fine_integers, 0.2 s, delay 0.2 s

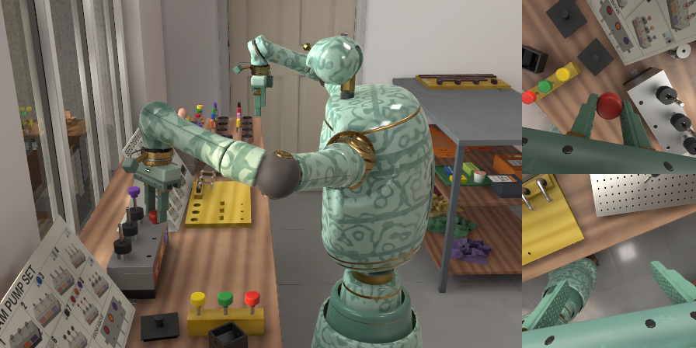R 404 -429 253, 0 0 -100, 0 -100 0, 110. L 514 436 243, 6 9 -99, 81 -59 0, 31. Base. Camera 117 1554 807, 13 -92 -37, -99 -14 0
40448,-42909,25272,31388,35,-8,11000,51372,43647,24287,-27517,-14066,-1453,3137,0,0,0

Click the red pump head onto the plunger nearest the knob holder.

40374,-42867,25320,31383,35,8,11000,51307,43678,24312,-27512,-14074,-1477,2146,1938,-3297,320
